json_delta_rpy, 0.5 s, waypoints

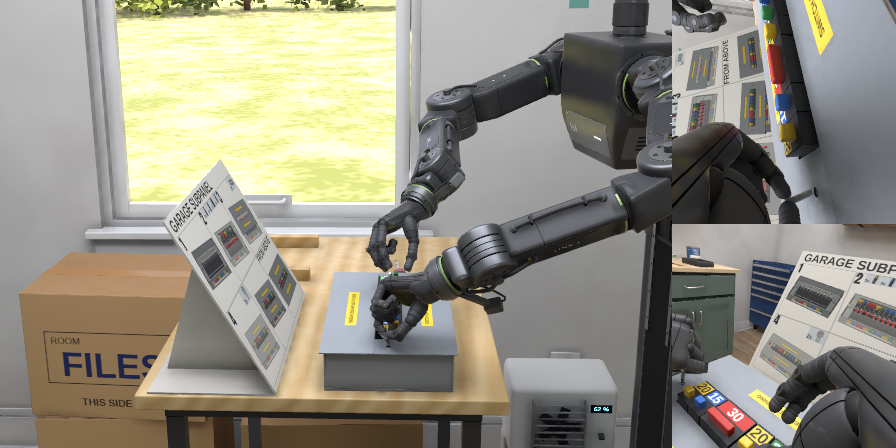R 556 272 133, 6 59 -81, 97 14 17, 24, tips 12 21 104, 20 57 105, 5 57 105, -8 34 55, -18 33 50. L 617 446 82, 63 23 -74, -39 92 -5, 0, tips 15 -29 90, 16 -46 92, 5 -37 56, -8 -35 50, -18 -34 46. Base. Camera 861 1698 619, -14 -95 -27, -99 15 -1

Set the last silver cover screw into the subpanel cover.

{"right": {"position": {"x": 0.1, "y": 0.0, "z": 0.0}, "thumb": {"thumb_x": 0.4, "thumb_y": 0.1, "thumb_z": 0.1}, "index": {"index_x": 0.0, "index_y": 0.1, "index_z": 0.0}, "middle": {"middle_x": 0.0, "middle_y": 0.5, "middle_z": 0.0}, "ring": {"ring_x": -0.1, "ring_y": 0.1, "ring_z": -0.8}, "little": {"little_x": 0.2, "little_y": -0.1, "little_z": 0.0}}, "left": {"position": {"x": -1.8, "y": -1.2, "z": -4.3}, "thumb": {"thumb_x": 0.2, "thumb_y": -2.2, "thumb_z": -1.0}, "index": {"index_x": 0.4, "index_y": 2.2, "index_z": -1.1}, "middle": {"middle_x": 0.0, "middle_y": -0.1, "middle_z": 0.2}, "ring": {"ring_x": -0.9, "ring_y": -0.7, "ring_z": -0.8}, "little": {"little_x": 0.4, "little_y": 0.0, "little_z": -0.4}}, "base": {"forward": -0.1, "left": -0.1, "turn_left": 0.0}}
